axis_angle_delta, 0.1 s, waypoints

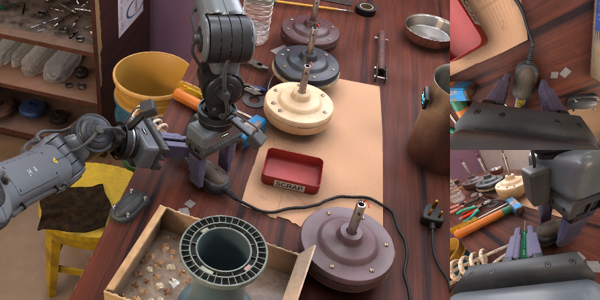R 450 82 50, 71 59 -39, 64 -77 0, 13. L 506 48 34, 0 0 -100, -57 -82 0, 60. Camera 642 -720 782, -11 74 -66, 97 23 9

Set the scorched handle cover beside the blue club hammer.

right position: 0.0 -0.1 -0.9; rotation: -0.83 0.55 0.02 1.1; gripper: 0.0
left position: 0.0 0.0 0.0; rotation: -0.28 -0.50 0.82 0.1; gripper: 1.4
